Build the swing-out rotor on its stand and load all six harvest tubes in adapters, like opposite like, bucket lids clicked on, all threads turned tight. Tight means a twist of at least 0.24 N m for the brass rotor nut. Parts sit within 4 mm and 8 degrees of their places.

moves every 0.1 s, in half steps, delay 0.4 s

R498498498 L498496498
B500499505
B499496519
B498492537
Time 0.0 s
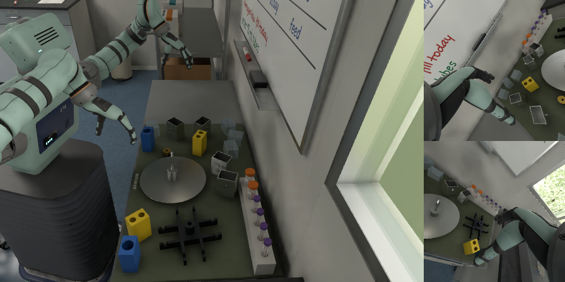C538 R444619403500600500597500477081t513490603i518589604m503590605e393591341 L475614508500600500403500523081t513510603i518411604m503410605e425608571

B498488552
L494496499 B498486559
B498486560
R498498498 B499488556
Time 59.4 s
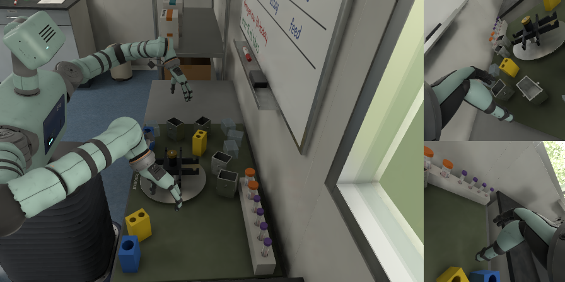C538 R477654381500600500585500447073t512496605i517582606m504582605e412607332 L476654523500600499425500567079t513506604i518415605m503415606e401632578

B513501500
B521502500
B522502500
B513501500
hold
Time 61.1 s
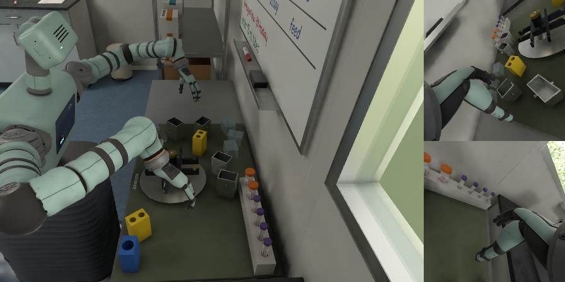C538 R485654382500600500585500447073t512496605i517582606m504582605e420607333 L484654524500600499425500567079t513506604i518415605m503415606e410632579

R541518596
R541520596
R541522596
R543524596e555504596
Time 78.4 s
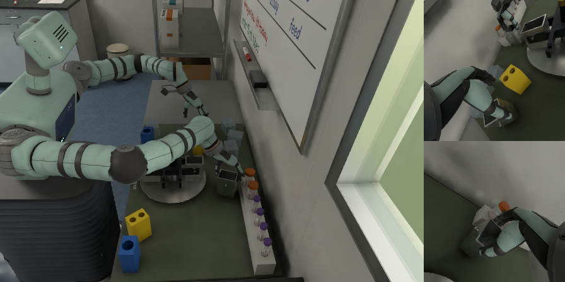C538 R523680431500600499596500471059t513505605i518576606m503577605e455621378 L493669503500600500413500549072t513503604i518418605m503419605e425638568

L502500504
L498498500
L498498500500502498500
hold
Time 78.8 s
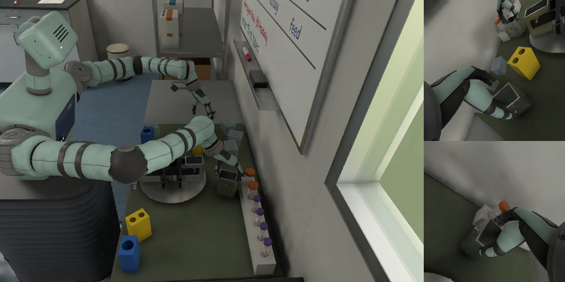C538 R523680431500600499596500471059t513505605i518576606m503577605e455621378 L500673514500600500418500558072t513503604i518418605m503419605e422641570

L496496498500500500500
hold
hold
hold
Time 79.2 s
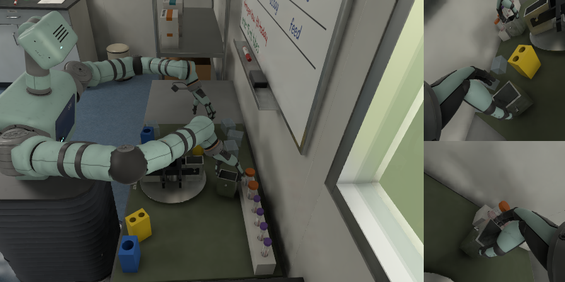C538 R523680431500600499596500471059t513505605i518576606m503577605e455621378 L500673515500600500419500558072t513503604i518418605m503419605e422642570

hold
R496498498 L498496498
R496498496 L498496496
R498496496
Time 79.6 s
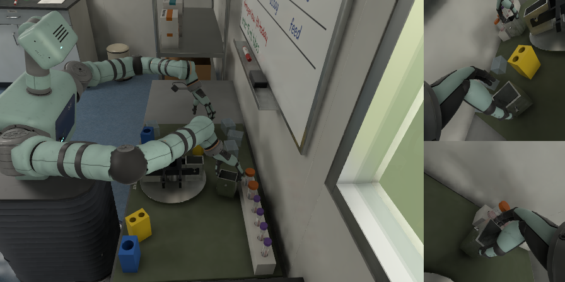C538 R523680431500600499596500471059t513505605i518576606m503577605e455621378 L500673514500600500419500558072t513503604i518418605m503419605e422642570

hold
hold
hold
R496476500500504500500
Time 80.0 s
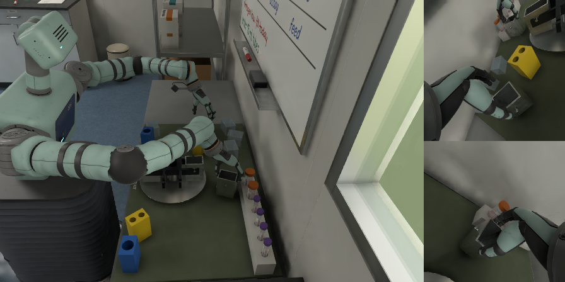C538 R523680430500600499596500471059t513505605i518576606m503577605e455621378 L500673514500600500419500558072t513503604i518418605m503419605e422642570

R494454499500510500500
R490438497500522498500
R486432497500532500500
R478432498500536500500
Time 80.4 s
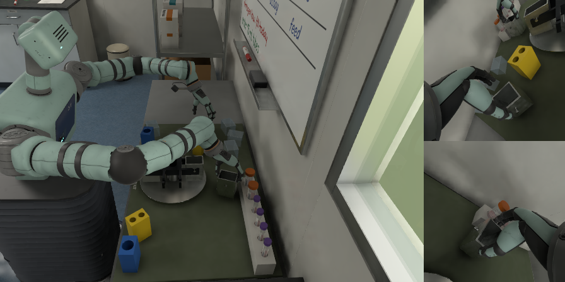C538 R523679430500600499596500471059t513505605i518576606m503577605e455621378 L500673514500600500419500558072t513503604i518418605m503419605e423642570

R468436495500538500500
R456442494500538500500
R448448493500538500500
R443458491500536500500e491472505
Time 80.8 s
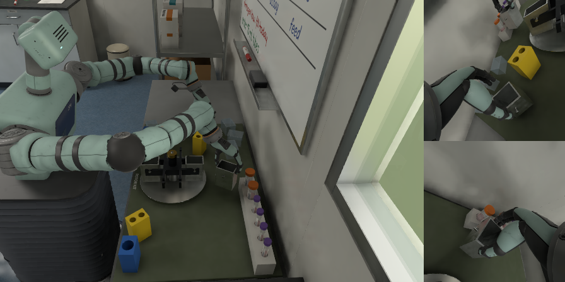C538 R521666430500600500589500454059t513505605i518576606m503577605e455614381 L500673514500600500419500558072t513503604i518418605m503419605e422642570

R439466490500536502500
R435474490500538502500
R431482490498538502500
R431488490498538502500
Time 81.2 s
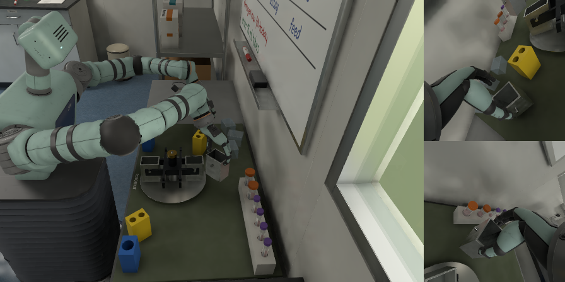C538 R512655429501600500572500431059t513505605i518576606m503577605e452603383 L500673514500600500419500558072t513503604i518418605m503419605e422642570

R430494492500538502500
R429502489500538502500e492484501
R431506488500536502500e494488499
R435510490500536502500e498496500
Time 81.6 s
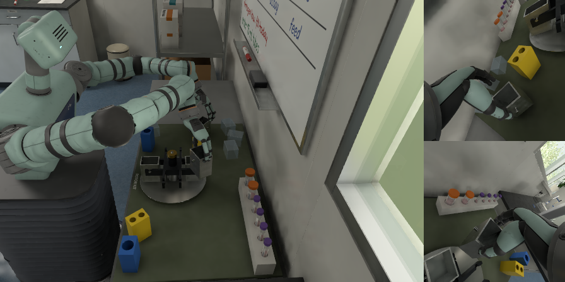C538 R498651427501600500549499413059t513505605i518576606m503577605e450597383 L500673514500600500419500558072t513503604i518418605m503419605e422642570

R441514490500534502500
R459518492500524502500e504508500
R478516496500516500500
R488510499
